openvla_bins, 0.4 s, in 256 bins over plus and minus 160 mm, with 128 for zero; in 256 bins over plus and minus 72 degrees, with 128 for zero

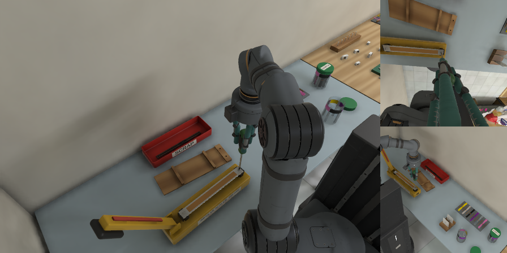R 166 51 869, 4 66 75, 5 -75 66, 31. Base. Camera 924, -4 -66 -75

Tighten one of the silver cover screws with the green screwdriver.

127 131 130 128 130 131 39 128 128 128
